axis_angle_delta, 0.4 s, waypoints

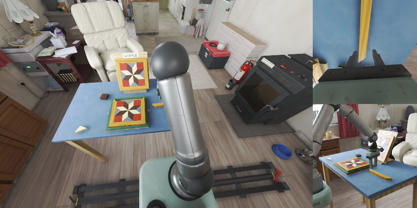R 527 45 71, 0 0 -100, -97 -25 0, 46. Base. Camera 8 142 689, 62 -6 -78, -10 -99 0

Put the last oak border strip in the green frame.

position: 0.9 -2.0 -1.0; rotation: 0.01 0.00 -1.00 10.5
base: 0.0 0.0 0.0
